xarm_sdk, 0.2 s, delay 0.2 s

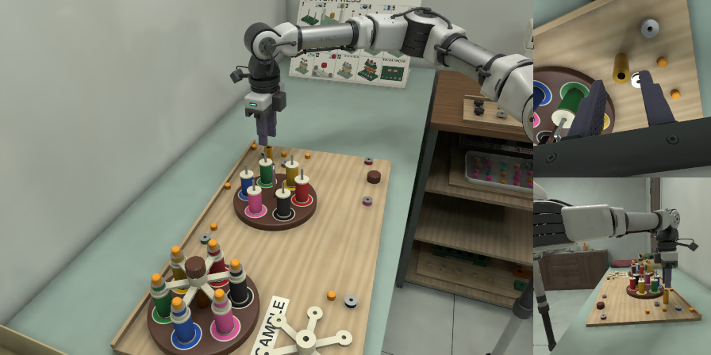R 799 3 99, 0 0 -100, 0 -100 0, 35. Base. Camera 406 742 576, 39 -71 -58, -89 -45 -5
arm.set_servo_cartesian([799.0, 3.1, 99.1, -179.9, 0.0, 0.0])
arm.set_gripper_position(273)
base.move(0.0, 0.0, 0.0)

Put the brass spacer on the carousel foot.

arm.set_servo_cartesian([797.6, 3.9, 89.5, -179.9, -0.1, -0.1])
base.move(-0.2, 0.0, 0.0)
